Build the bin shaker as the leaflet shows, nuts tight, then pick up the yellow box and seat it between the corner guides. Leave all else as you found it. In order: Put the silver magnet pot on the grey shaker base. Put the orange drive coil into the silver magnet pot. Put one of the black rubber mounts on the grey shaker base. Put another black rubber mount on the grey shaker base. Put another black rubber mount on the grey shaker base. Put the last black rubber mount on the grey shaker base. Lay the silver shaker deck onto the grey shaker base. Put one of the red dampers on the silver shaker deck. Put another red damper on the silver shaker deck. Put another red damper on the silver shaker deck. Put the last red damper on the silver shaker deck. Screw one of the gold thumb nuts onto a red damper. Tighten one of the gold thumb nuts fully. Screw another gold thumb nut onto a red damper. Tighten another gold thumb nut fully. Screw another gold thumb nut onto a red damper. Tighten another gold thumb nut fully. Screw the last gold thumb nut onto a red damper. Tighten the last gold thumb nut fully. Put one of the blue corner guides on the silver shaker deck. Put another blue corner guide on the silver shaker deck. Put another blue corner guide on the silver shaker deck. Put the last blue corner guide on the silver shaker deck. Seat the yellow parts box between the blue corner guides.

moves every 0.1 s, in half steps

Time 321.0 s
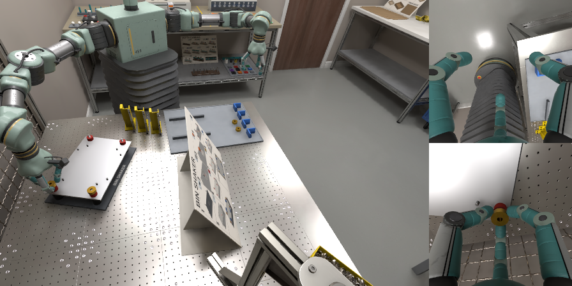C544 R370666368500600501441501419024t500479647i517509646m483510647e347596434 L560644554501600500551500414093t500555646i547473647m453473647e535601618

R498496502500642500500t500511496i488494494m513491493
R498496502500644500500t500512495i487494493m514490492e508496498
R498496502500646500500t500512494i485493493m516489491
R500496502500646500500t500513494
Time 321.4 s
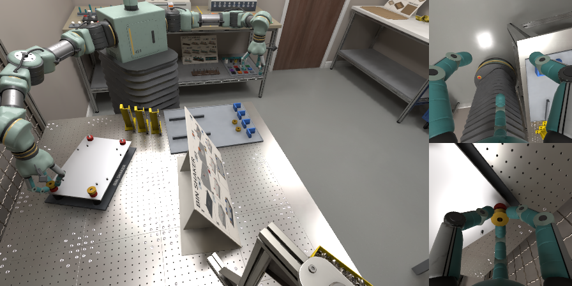C544 R370666368501600501401501487022t500480646i516509645m484509646e347596434 L560644554501600500551500414093t500555646i547473647m453473647e535601618

R500496502500646500500
R500496502500646500500
R500496502500644500500
R500496502500644500500
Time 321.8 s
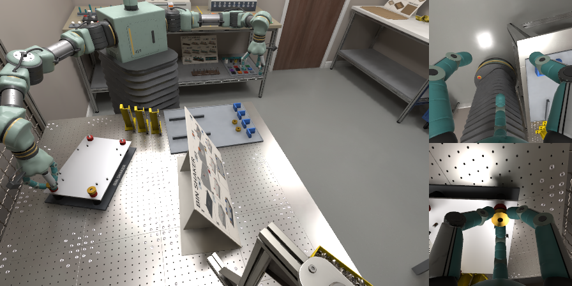C544 R370666369502600500424501565022t500481646i515510646m483510647e346596434 L560644554501600500551500414093t500555646i547473647m453473647e535601618

R498496502500644498500
R498496502500646498500
R498496502500646500500
R500496502500646500500
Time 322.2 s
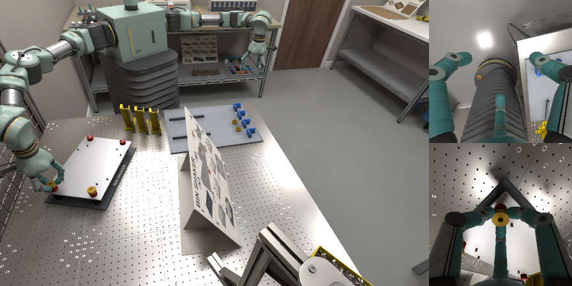C544 R370666369502600499497501600022t500481646i516510646m484510647e344597435 L560644554501600500551500414093t500555646i547473647m453473647e535601618

R500496502500646500500
R500496502500646500500t500511495i485491492m517488490
R500496502500644500500
R500496502500644500500
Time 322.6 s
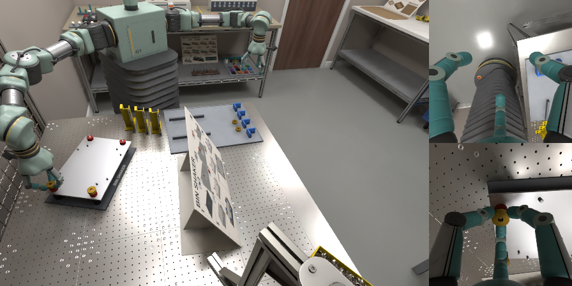C544 R370666369501600498564501577022t500481646i516510646m484510647e344597435 L560644554501600500551500414093t500555646i547473647m453473647e535601618

R500496502500644500500
R498496500500646500500i484493492m516488490
R498496500500646500500
R498496500500646500500
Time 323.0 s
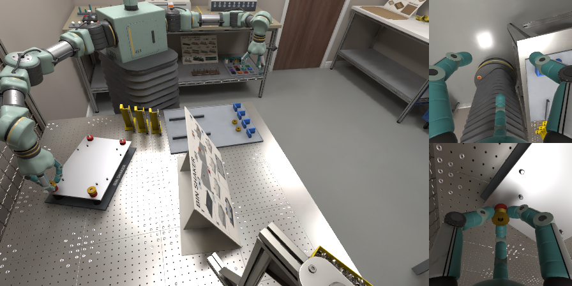C544 R370666369499600499600501494022t500481646i517510646m485510646e344598435 L560644554501600500551500414093t500555646i547473647m453473647e535601618

R498496502500646500500
R498496502500646500500e514500499
R498496502500644500500
R498496500500644500500
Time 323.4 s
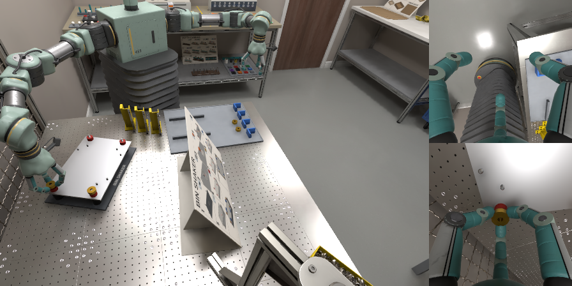C544 R370667369499600500563501422022t500481646i516509646m484510646e345598434 L560644554501600500551500414093t500555646i547473647m453473647e535602618

R498496502500622500500t500506497i491497496m508494496
R498496502500580500500t500501500i500500501m501500500
R498496502500540500500t500499500i501501500m499501500
Rt500498500i502502500m498501500
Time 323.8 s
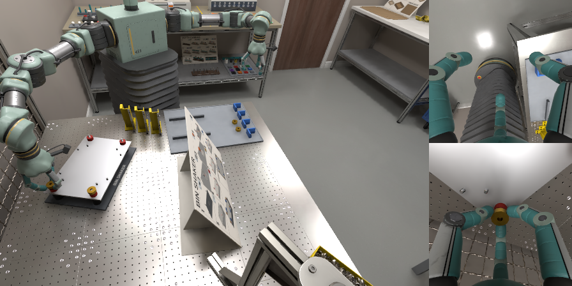C544 R370666368499600501513501401025t500479647i518510647m483511647e346599434 L560644554501600500551500414093t500555646i547473647m453473647e535601618

Rt500497499i503502499m497501499
Rt500496500i504503500m495502500
Rt500497500i503502500
hold
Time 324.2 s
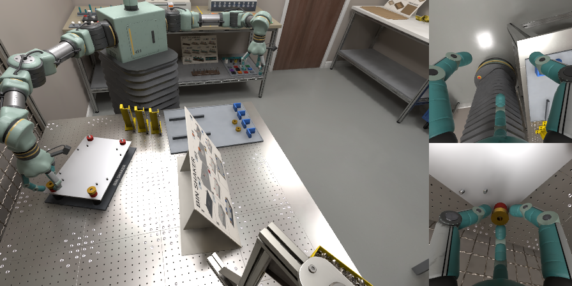C544 R370666368499600501511501401033t500475647i522512646m479512647e346599434 L560644554501600500551500414093t500555646i547473647m453473647e535601618

R499498504498492500500
R499498504498452500500
R499496504498408500500
R499496504500374500500
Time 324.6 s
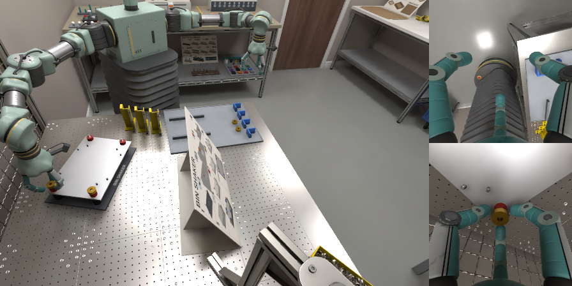C544 R370667368498600500533500405035t500474647i522513646m478513647e345599434 L560644554501600500551500414093t500555646i547473647m453473647e535602618

R498496502500360500500
R500496502500356500500
R500496502500354500500
R501496504500354500500
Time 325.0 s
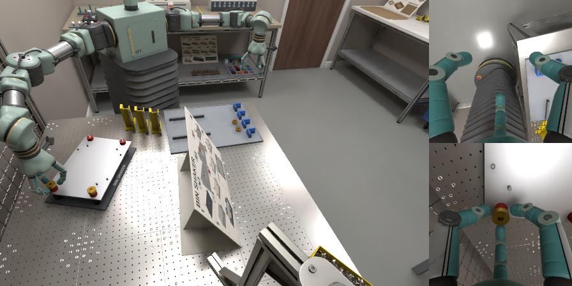C544 R370666368499600499586500449035t500474647i522513646m478513647e345598435 L560644554501600500551500414093t500555646i547473647m453473647e535602618

R499498504498354500500
R499498504498354500500
R498498502498354500500
R498496502500354500500
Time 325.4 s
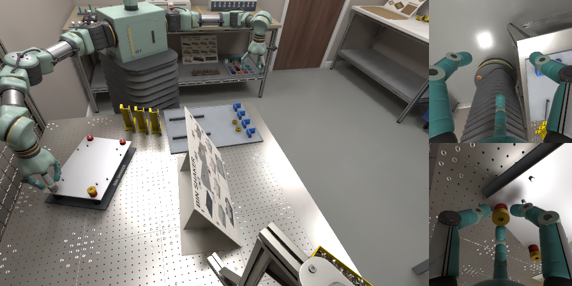C544 R370667368500600498592501540035t500474647i522513646m478513647e343598435 L560644554501600500551500414093t500555646i547473647m453473647e535602618

R498496502500356500500
R498496502498354500500
R498496502498354500500
R498496502498354500500e512490500
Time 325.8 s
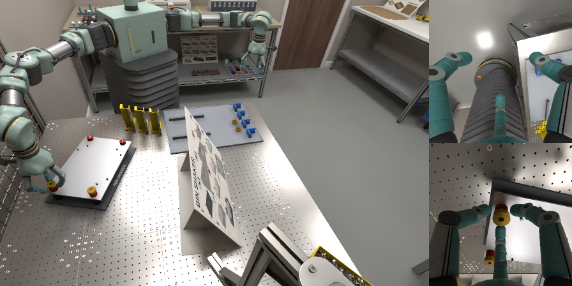C544 R370666368501600498542501591035t500474647i522513646m478513647e343598435 L560644554501600500551500414093t500555646i547473647m453473647e535602618

R499496504498354500500
R498496502498354500500
R500496502498354500500
R500496502498354500500
